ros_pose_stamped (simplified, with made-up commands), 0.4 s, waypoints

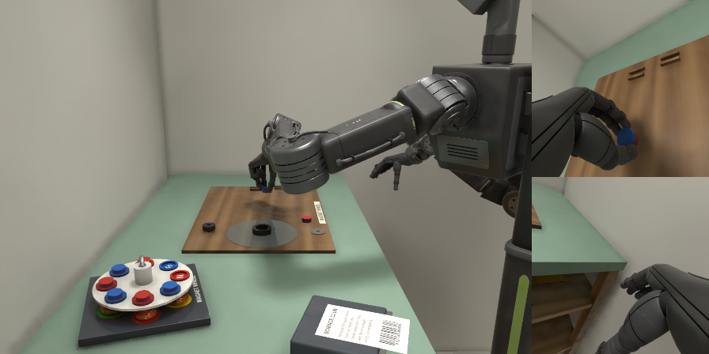R 430 -146 13, 20 29 -93, 98 -5 20, 81, tips 13 -10 103, 18 89 104, 3 90 105, -11 90 102, -24 88 86. L 504 296 65, 0 -1 -100, -100 6 0, 19, tips 13 -23 104, 20 -54 105, 5 -54 105, -9 -35 48, -18 -35 43. Base. Camera -411 1044 430, 75 -61 -27, -63 -77 -1
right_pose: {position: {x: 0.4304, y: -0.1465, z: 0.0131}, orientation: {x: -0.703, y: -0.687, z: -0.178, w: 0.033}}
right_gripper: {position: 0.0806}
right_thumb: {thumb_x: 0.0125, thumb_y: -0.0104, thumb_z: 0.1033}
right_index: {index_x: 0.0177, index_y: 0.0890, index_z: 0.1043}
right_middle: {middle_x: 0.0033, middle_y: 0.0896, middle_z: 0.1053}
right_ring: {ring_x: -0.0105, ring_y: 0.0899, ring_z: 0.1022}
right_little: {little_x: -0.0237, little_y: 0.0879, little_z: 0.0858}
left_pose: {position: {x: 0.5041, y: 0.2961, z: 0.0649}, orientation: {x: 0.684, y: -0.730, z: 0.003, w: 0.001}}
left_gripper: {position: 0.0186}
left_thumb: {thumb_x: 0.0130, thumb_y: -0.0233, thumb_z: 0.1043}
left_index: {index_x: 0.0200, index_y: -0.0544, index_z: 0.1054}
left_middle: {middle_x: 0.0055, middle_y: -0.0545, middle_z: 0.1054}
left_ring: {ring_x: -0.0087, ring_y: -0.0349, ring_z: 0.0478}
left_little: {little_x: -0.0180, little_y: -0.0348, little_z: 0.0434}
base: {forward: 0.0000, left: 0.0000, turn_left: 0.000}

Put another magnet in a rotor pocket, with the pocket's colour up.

right_pose: {position: {x: 0.4304, y: -0.1466, z: 0.0133}, orientation: {x: -0.703, y: -0.687, z: -0.178, w: 0.033}}
left_pose: {position: {x: 0.4717, y: 0.3930, z: 0.0715}, orientation: {x: 0.805, y: -0.594, z: -0.002, w: -0.001}}
left_gripper: {position: 0.0036}
left_thumb: {thumb_x: 0.0131, thumb_y: -0.0304, thumb_z: 0.1023}
left_index: {index_x: 0.0190, index_y: -0.0503, index_z: 0.1036}
left_middle: {middle_x: 0.0056, middle_y: -0.0505, middle_z: 0.1035}
left_ring: {ring_x: -0.0087, ring_y: -0.0361, ring_z: 0.0467}
left_little: {little_x: -0.0179, little_y: -0.0353, little_z: 0.0423}
